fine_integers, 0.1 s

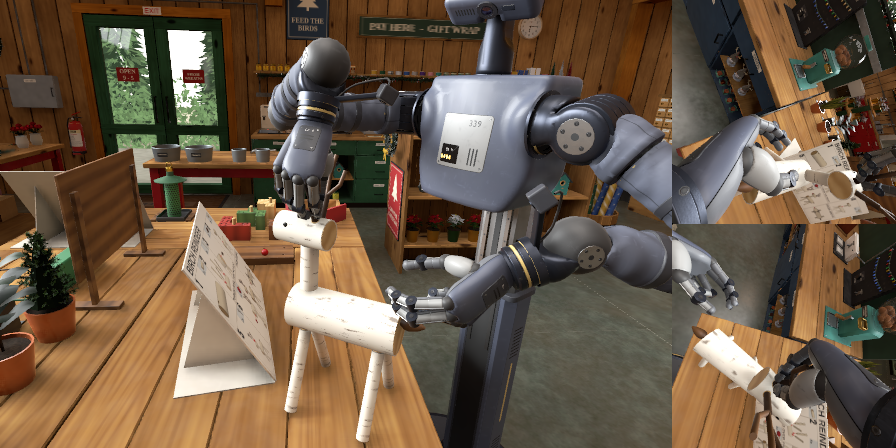R 512 32 373, -23 -29 -93, 76 55 -35, 2, tips 15 36 125, 21 52 124, 4 54 126, -13 49 122, -28 50 109. L 464 197 305, 30 -94 -16, -77 -34 54, 38, tips 15 -21 124, 24 -74 125, 6 -74 125, -10 -40 66, -22 -40 60. Base. Camera 832 552 562, -54 -77 -33, -83 56 2
51194,3212,37344,-13436,-26961,5567,197,1506,3600,12454,2100,5170,12441,384,5425,12622,-1269,4857,12197,-2762,4989,10875,46407,19691,30524,17215,-6178,9423,3789,1468,-2074,12420,2396,-7353,12515,606,-7373,12501,-981,-4007,6565,-2152,-3953,5976,0,0,0

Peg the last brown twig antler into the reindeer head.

51207,3261,37432,-13470,-26999,5531,389,1506,3400,12453,2100,5370,12441,384,5525,12622,-1269,5057,12197,-2762,5189,10875,46369,19704,30507,17208,-6178,9431,3772,1480,-2050,12422,2393,-7359,12513,603,-7379,12498,-982,-4011,6579,-2067,-3942,5899,9,-4,2
